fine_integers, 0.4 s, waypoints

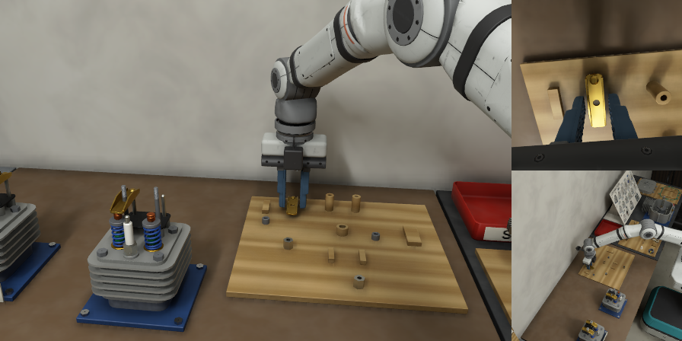R 700 324 30, 0 -1 -100, 2 -100 1, 26. Base. Camera -137 285 450, 91 12 -40, 13 -99 0
69970,32370,3043,31364,292,-17,2616,0,0,0

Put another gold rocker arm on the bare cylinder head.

69980,32380,3071,31367,292,-9,816,-20,2,0
